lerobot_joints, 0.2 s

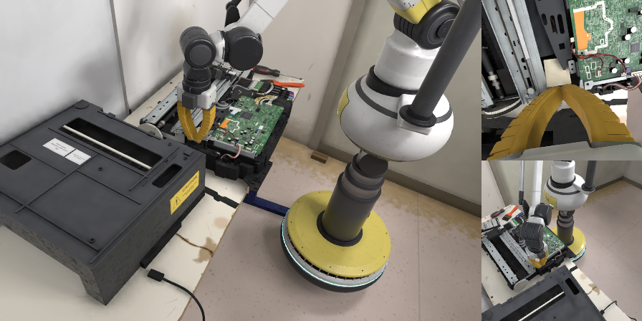R joints -38 53 144 0 90 -51, 506 372 83, 0 0 -100, -100 1 0, 0. Torso joints 149. Camera 186 1037 683, 20 -71 -67, -93 -35 10
{"j1.pos": -38.0, "j2.pos": 53.2, "j3.pos": 143.7, "j4.pos": 0.0, "j5.pos": 90.1, "j6.pos": -51.2, "grip.pos": 0, "t1.pos": 149.4}

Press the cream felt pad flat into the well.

{"j1.pos": -37.7, "j2.pos": 53.3, "j3.pos": 144.4, "j4.pos": -0.1, "j5.pos": 90.1, "j6.pos": -51.5, "grip.pos": 0, "t1.pos": 149.4}
